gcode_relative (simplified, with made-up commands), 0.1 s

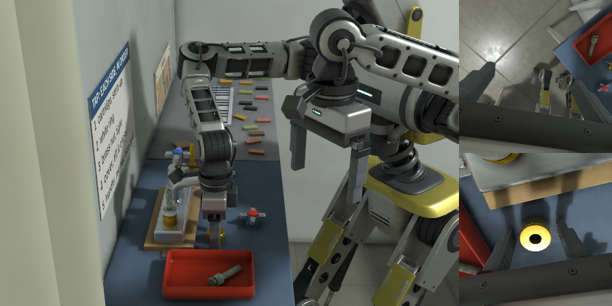R 446 -55 14, 0 0 -100, -58 -82 0, 58. L 477 292 317, 0 0 -100, 0 -100 0, 110. Base. Camera 1023 858 728, -50 -75 -43, -83 56 0

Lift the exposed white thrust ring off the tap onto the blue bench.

T1 G91 G1 X0.0 Y0.0 Z6.9
